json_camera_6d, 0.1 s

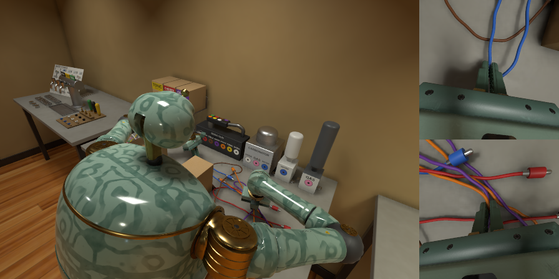R 193 293 896, 7 67 74, 95 18 -25, 6. L -69 108 1158, 29 92 27, -58 39 -72, 5. Base. Camera 732, 4 -86 -51
{"right": {"position": [0.193, 0.293, 0.896], "rotation": [0.303, -0.720, 0.625, 0.951, 0.180, -0.253], "gripper": 0.006}, "left": {"position": [-0.069, 0.108, 1.158], "rotation": [0.766, -0.049, -0.641, -0.576, 0.393, -0.717], "gripper": 0.005}, "base": [0.000, 0.000, 0.000]}

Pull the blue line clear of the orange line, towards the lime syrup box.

{"right": {"position": [0.193, 0.293, 0.896], "rotation": [0.303, -0.719, 0.625, 0.950, 0.178, -0.257], "gripper": 0.000}, "left": {"position": [-0.069, 0.108, 1.158], "rotation": [0.765, -0.047, -0.642, -0.577, 0.393, -0.716], "gripper": 0.000}, "base": [0.000, 0.000, 0.000]}
